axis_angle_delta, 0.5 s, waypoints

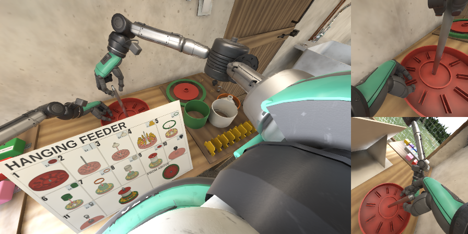R 531 -35 195, -1 3 -100, -12 99 3, 23, tips 15 28 124, 24 65 125, 6 66 125, -10 40 66, -21 39 59. L 568 46 28, -22 -36 -91, -87 48 2, 6, tips 15 -32 124, 16 -61 125, 6 -44 74, -10 -40 66, -22 -39 60. Base. Head -31 50. Camera 88 -40 518, 50 -33 -80, -52 -85 3

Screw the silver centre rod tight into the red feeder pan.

right position: 0.1 0.1 0.0; rotation: -0.01 -0.01 1.00 31.9; gripper: 2.3; thumb: 0.0 0.0 0.0; index: 0.0 0.0 0.1; middle: 0.0 0.0 0.0; ring: 0.0 0.0 0.0; little: 0.0 0.0 0.0
left position: 0.0 0.0 0.0; gripper: 0.5; thumb: 0.0 0.0 0.0; index: 0.0 0.0 0.0; middle: 0.0 0.0 0.0; ring: 0.0 0.0 0.0; little: 0.0 0.0 0.0
base: 0.0 0.0 0.0
